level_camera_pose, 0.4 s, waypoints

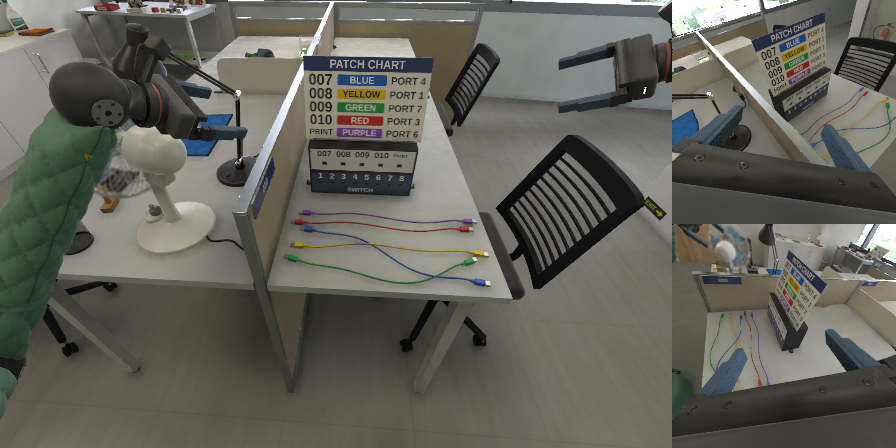R 450 219 628, -80 42 43, 28 -38 88, 110. L -218 251 574, 53 42 74, 65 36 -67, 110. Base. Camera 627, 0 69 73, 100 0 0
R612555407420542543528462588110 L446563393553542574565536433110 B500500500

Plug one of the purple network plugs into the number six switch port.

L454563395553541574565536433110 B494528500
